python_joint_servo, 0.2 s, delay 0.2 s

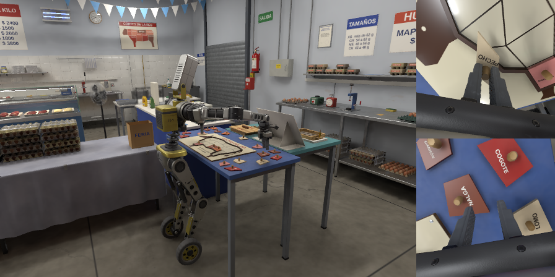R joints 101 64 -115 84 -87 70 30, 489 -419 72, 11 -2 -99, -19 -98 0, 34. L joints 79 53 -87 136 -99 91 46, 296 166 84, 0 1 -100, -61 -79 -1, 12. Torso joints 425. Base. Camera -660 -1717 629, 46 85 -27, 88 -48 -2
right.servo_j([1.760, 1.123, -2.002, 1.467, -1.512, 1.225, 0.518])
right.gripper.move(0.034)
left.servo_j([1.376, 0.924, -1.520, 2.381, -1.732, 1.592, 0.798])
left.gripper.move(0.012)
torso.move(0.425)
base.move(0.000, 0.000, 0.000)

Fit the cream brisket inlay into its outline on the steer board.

right.servo_j([1.634, 0.986, -1.955, 1.028, -1.397, 1.172, 0.198])
left.servo_j([1.405, 0.796, -1.557, 2.385, -1.733, 1.585, 0.498])
left.gripper.move(0.000)
